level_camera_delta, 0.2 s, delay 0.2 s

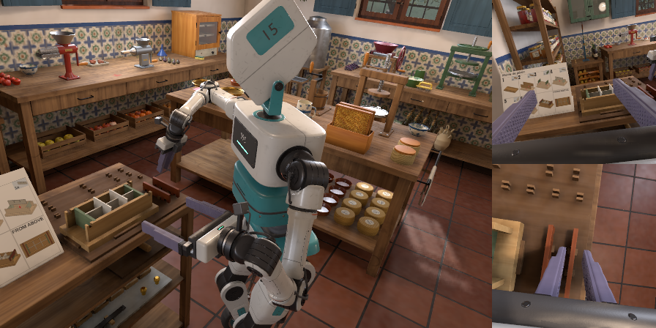R -277 729 1306, -29 94 19, 55 0 84, 28. L -128 504 680, -82 9 57, 57 2 82, 128. Base. Camera 853, 5 46 89, 99 -10 0

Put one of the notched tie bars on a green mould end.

R499508501500500500500 L500500500500500500500
